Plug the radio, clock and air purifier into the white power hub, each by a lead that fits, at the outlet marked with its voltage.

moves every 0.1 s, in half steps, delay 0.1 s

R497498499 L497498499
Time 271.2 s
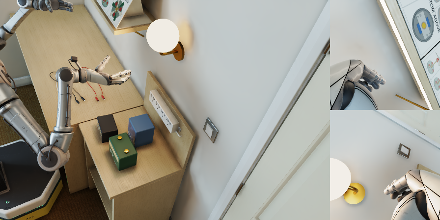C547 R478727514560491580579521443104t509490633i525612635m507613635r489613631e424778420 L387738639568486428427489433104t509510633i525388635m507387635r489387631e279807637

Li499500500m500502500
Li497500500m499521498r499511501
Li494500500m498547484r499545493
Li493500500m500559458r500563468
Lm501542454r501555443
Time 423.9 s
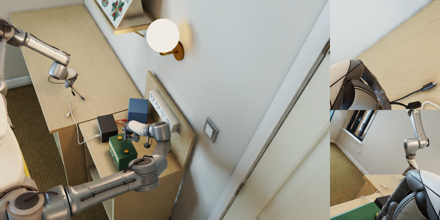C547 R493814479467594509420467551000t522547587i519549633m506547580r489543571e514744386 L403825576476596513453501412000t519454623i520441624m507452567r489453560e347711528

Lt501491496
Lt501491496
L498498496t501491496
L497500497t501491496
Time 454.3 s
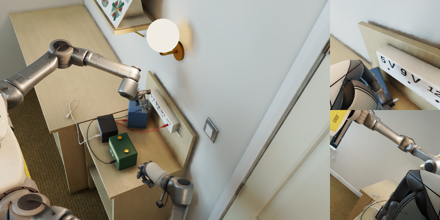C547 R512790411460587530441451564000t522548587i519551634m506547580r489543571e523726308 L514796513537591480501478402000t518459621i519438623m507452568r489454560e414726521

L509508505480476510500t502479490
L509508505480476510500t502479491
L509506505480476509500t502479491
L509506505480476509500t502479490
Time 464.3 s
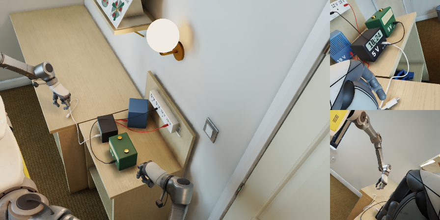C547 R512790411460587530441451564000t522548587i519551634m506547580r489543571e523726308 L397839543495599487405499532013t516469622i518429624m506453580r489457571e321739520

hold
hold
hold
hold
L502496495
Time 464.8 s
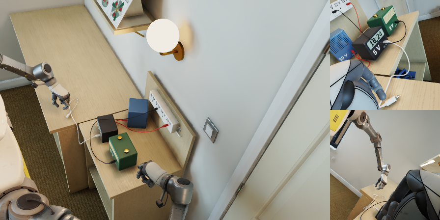C547 R512790412460587530441451564000t522548587i519551634m506547580r489543571e523726308 L396839543495599487405500531013t516469622i518429624m506453580r489457571e320739520

hold
hold
hold
L512514482500498500500
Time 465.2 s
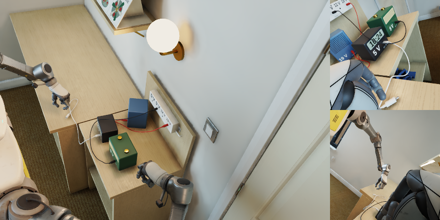C547 R512790412460587530441451564000t522548587i519551634m506547580r489543571e523726308 L396839543495599487405500531013t516469622i518429624m506453580r489457571e320739520

L525530468
L530540463499498498500
L526542469
L518540481
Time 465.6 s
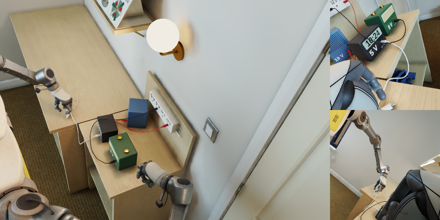C547 R512790411460587530441451564000t522548587i519551634m506547580r489543571e523726308 L401845538496599486405500530013t516469622i518429624m506453580r489457571e322743521

L509532496
L506520508
L507508517
L509502520
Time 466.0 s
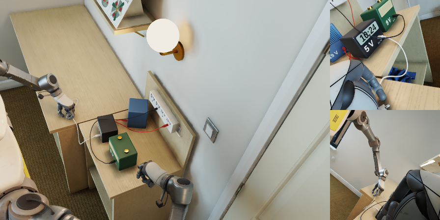C547 R512790412460587530441451564000t522548587i519551634m506547580r489543571e523726308 L404852537496599486405501530013t516469622i518429624m506453580r489457571e324751521

L507504517
L504502509
hold
hold
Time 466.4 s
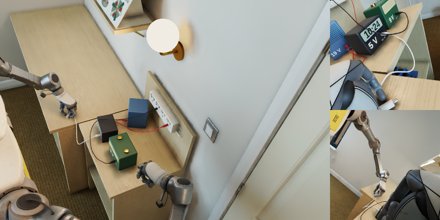C547 R512790411460587530441451564000t522548587i519551634m506547580r489543571e523726308 L405853541496599486405501530012t516469622i518429623m506453580r489457571e327753521

hold
Lt500497500i500503500
Lt501495500i501505500
hold
Lt501495500i501505500
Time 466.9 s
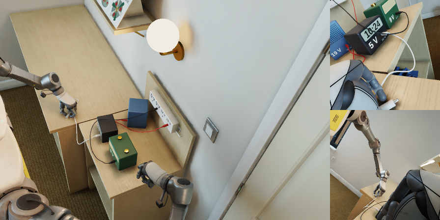C547 R512790411460587530441451564000t522548587i519551634m506547580r489543571e523726308 L406853541496599486405501530007t517466622i518432623m506453580r489457571e327753522

Lt501495500i500504500
Li500504500
Lt501496500i500504500
Lt500497499i500503499
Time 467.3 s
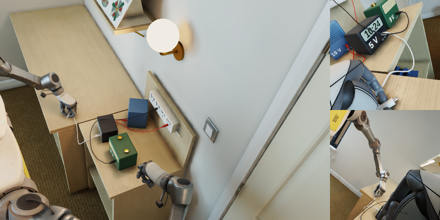C547 R512790411460587530441451564000t522548587i519551634m506547580r489543571e523726308 L406853541496599486405501530001t518461622i519436623m506453580r489457571e327753522

Lt501487495i502512494m500500498r500500498
Lt502479491i504520489m501500496r500500497
Lt503477489i505522487r500500497
Lt502478490m500500497r500500497
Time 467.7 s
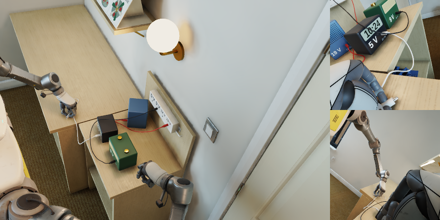C547 R512790412460587530441451564000t522548587i519551634m506547580r489543571e523726308 L405853541496599486405501530000t518459622i519437623m507453577r489457569e327753521

Lt502478490m500500497r500500497
Lt502478490m500500497r500500497
Lt502478490m500500497r500499497
L499490498t502478490m500500497r500499497
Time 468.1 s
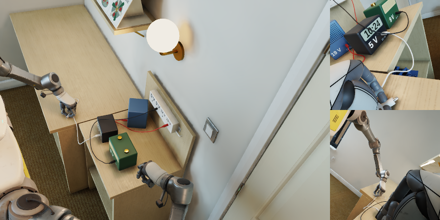C547 R512790411460587530441451564000t522548587i519551634m506547580r489543571e523726308 L405853541496599486405500530000t518458621i519438622m507453573r489457565e327753522

L499472498t502478490m500500497r500499497
L499456498t502478490m500500497r500499497
L501452497500504500500t502478490m500499497
L503448497501518497500t502478489r500499498
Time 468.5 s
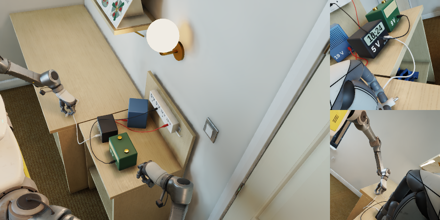C547 R512790412460587530441451564000t522548587i519551634m506547580r489543571e523726308 L405847541496599487405500530000t518458622i519438622m507453569r489455562e326749522

L506444498504534494500t502478489m500499499r500498499
L508438499505546491500t502478489
L510436498505556491500t502478490
L510434498505562491500t502478490
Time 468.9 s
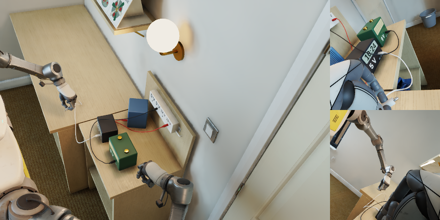C547 R512790412460587530441451564000t522548587i519551634m506547580r489543571e523726308 L407835541498600491416503555000t518458621i519438622m507452568r489453560e327743523

L511434500505564491500t502478490
L514436498507564491500t502478490
L516436497511562491500t502478489
L519436494513562490500t502478489
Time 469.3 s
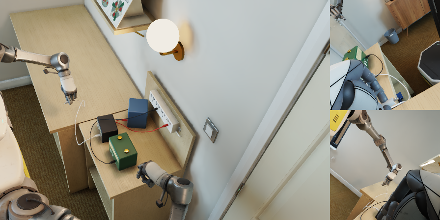C547 R512790412460587530441451564000t522548587i519551634m506547580r489543571e523726308 L410822541503600497451504587000t518458622i519438622m507452568r489453560e332740526

L522436495516562491500t502478489
L526440494520560490500t502478490
L527440493521558489500t502478490
L529442492523558488500t502478490e528476510
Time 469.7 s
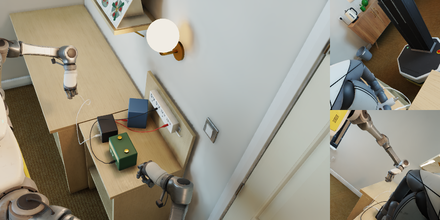C547 R512790412460587530441451564000t522548587i519551634m506547580r489543571e523726308 L415809541512599507493493600000t518458622i519438622m507452568r489453560e338736528

L532446493523558488500t502478490e530478509
L536450492524558490500t502478490
L541456489527558493500t502478489
L546460490528556495500t502478489
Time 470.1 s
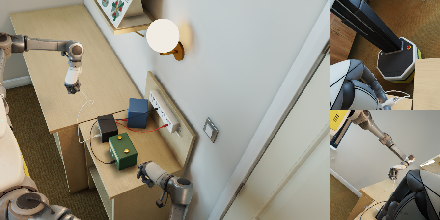C547 R512790411460587530441451564000t522548587i519551634m506547580r489543571e523725308 L423798540526595517534475590000t518458622i519438623m507452568r489453560e343730529

L549466488526556495500t502478489
L552472489527556497500t502478490
L555476487530556500500t502478490
L559480486531556502500t502478490
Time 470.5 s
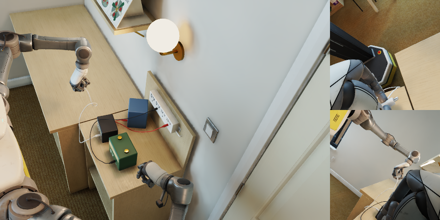C547 R512790411460587530441451564000t522548587i519551634m506547580r489543571e523725308 L435791539537590523566457561000t518458622i519438622m507452568r489453560e352729531

L563484484531556502500t502478490
L564488486530554500500t502478489
L564490486530554500500t502478489
L564492486529556501500t502478489
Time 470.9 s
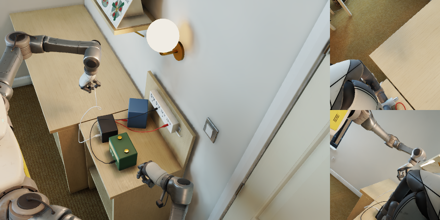C547 R512790411460587530441451564000t522548587i519551634m506547580r489543571e523725308 L449788536547585525584448518000t518458622i519438623m507452568r489453560e364729532

L565494485525558503500t502478490
L567498485523558503500t502478490
L568502487523560503500t502478490
L571506488519560505500t502478490
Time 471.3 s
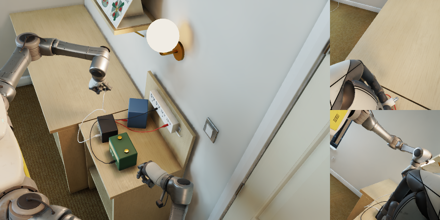C547 R512790411460587530441451564000t522548587i519551634m506547580r489543571e523725308 L464787533555582518582451471000t518458622i519438623m507452568r489453560e375729532

L571510488518560507500t502478490
L571510489516560506500t502478489
L573514489514560507500t502478489
L575516488514562507500t502478489
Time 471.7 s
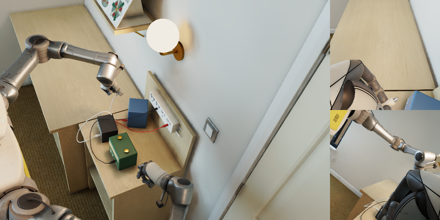C547 R512790411460587530441451564000t522548587i519551634m506547580r489543571e523725308 L480790531555584503562462432000t518458622i519438623m507452568r489453560e385730531

L574518486513562510500t502478490
L575516488513562510500t502478490
L575516488512560508500t502478490
L569514488511556506500t502478490
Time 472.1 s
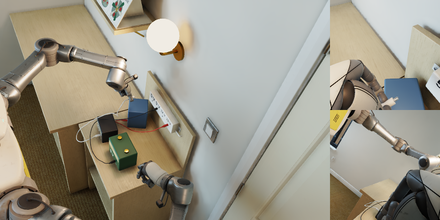C547 R512790411460587530441451564000t522548587i519551634m506547580r489543571e523725308 L497794528545588488527473407000t518458622i519438623m507452568r489453560e396731528

L556510489509546505500t502478489
L536508493505530502500t502478489
L514504496502514499500t502478489
Lt502478490
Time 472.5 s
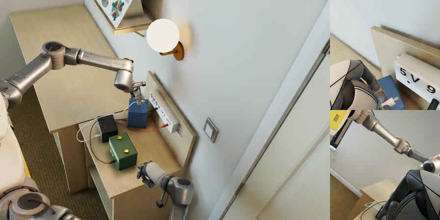C547 R512790411460587530441451564000t522548587i519551634m506547580r489543571e523725308 L508796525537591481500479402000t518458622i519438623m507452568r489453560e403733526

Lt502478490
Lt502478490
Lt502478490
Lt502478490
L496500502t502478489
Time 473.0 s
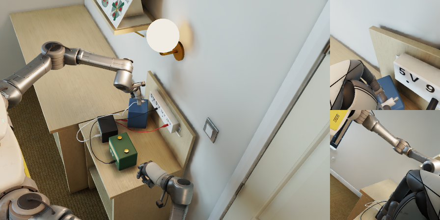C547 R512790411460587530441451564000t522548587i519551634m506547580r489543571e523725308 L508796525537591480499479402000t518458622i519438623m507452568r489453560e403733526

Lt502478489
L496500502t502478489
Lt502478490
Lt502478490
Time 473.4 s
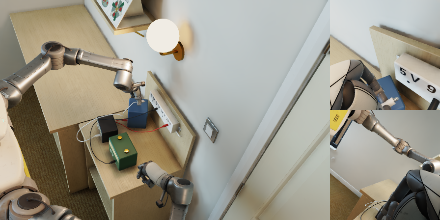C547 R512790411460587530441451564000t522548587i519551634m506547580r489543571e523725308 L507796526537591480499479402000t518458622i519438623m507452568r489453560e403733526

Lt502478490
L499498498501498502500t502478490
L503502501494488507500t502478490
L509504505489480509500t502478489
L513506505486474513500t502478489
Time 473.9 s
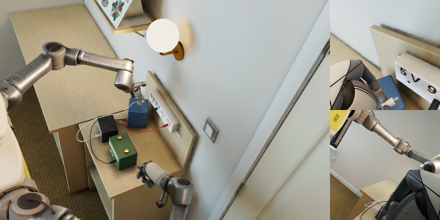C547 R512790411460587530441451564000t522548587i519551634m506547580r489543571e523725308 L508797526537591481501479402000t518458622i519438623m507452568r489453560e405733525

L513508505484472513500t502478489
L510508504484474513500t502478490
L511508506486474513500t502478490
L514506507488476512500t502478490
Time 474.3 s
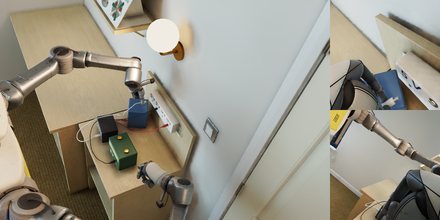C547 R512790411460587530441451564000t522548587i519551634m506547580r489543571e523725308 L511799527532592476525468409000t518458622i519438623m507452568r489453560e414735521

L516506508489478511500t502478490
L519502509494486507500t502478490
L520500511t502478489
L512498508t502478489
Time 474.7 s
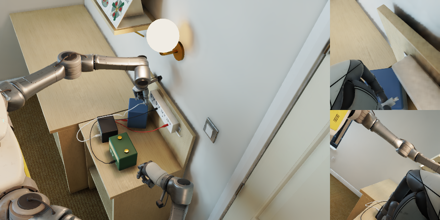C547 R512790411460587530441451564000t522548587i519551634m506547580r489543571e523725308 L515800529528592473541463416000t518458622i519438623m507452568r489453560e423736515

L502498504500500500500t502478489
Lt502478490
Lt502478490
Lt502478490
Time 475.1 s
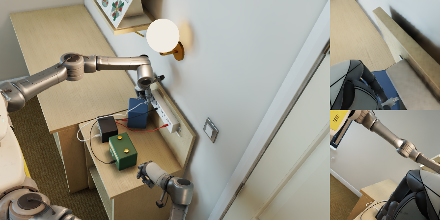C547 R512790411460587530441451564000t522548587i519551634m506547580r489543571e523725308 L516800530528592473541463417000t518458622i519438623m507452568r489453560e426736513

L503498501501500497500t502478490
L506498504t502478490
L508498503t502478489
L506498504t502478489
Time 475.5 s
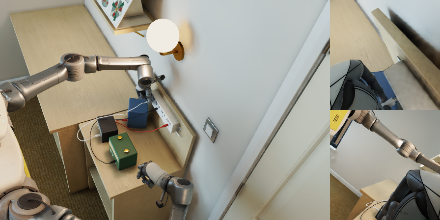C547 R512790411460587530441451564000t522548587i519551634m506547580r489543571e523725308 L518800531529592473541463417000t518458622i519438622m507452568r489453560e426736513

L503498503t502478489
Lt502478490
Lt502478490
Lt502478490
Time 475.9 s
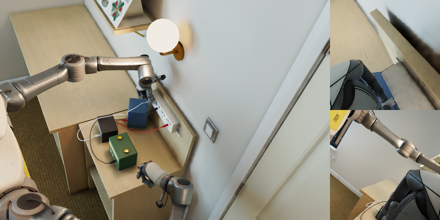C547 R512790411460587530441451564000t522548587i519551634m506547580r489543571e523725308 L518801531529592473541463417000t518458622i519438622m507452568r489453560e428736512

Lt502478489
L503498501t502478489
L508498503t502478489
L511496506t502478490
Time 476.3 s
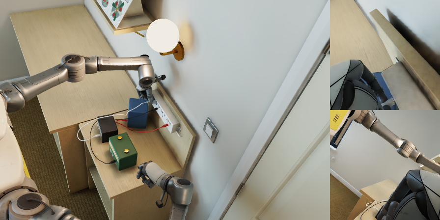C547 R512790411460587530441451564000t522548587i519551634m506547580r489543571e523725308 L519801531529592473541463417000t518458622i519438622m507452568r489453560e428736512

L516496506t502478490
L518498507t502478490
L514500507t502478490
Lt502478489
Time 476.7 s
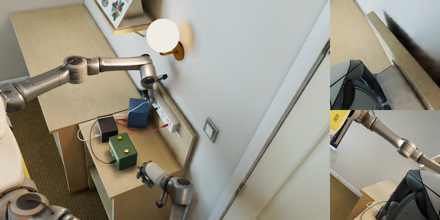C547 R512790411460587530441451564000t522548587i519551634m506547580r489543571e523725308 L520800533529592473541463417000t518458622i519438622m507452568r489453560e431736509

Lt502478489
Lt502478489
Lt502478489
Lt502478489
Lt502478489
L503498501t502478489
L499498498t502478489
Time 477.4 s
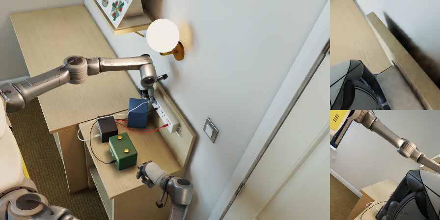C547 R512790411460587530441451564000t522548587i519551634m506547580r489543571e523725309 L521800533529592473541463417000t518458622i519438622m507452568r489453560e431736509

L494500496t502478489
L491498495t502478489
L493498494t502478489
Lt502478489
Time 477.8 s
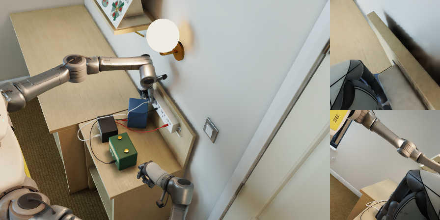C547 R513790411460587530441451564000t522548587i519551634m506547580r489543571e523725308 L520800532529592474541463417000t518458622i519438622m507452568r489453560e429736510

Lt502478489
Lt502478489
Lt501483493i503516492
Lt500494498i501506498
Lt500501500i500500501
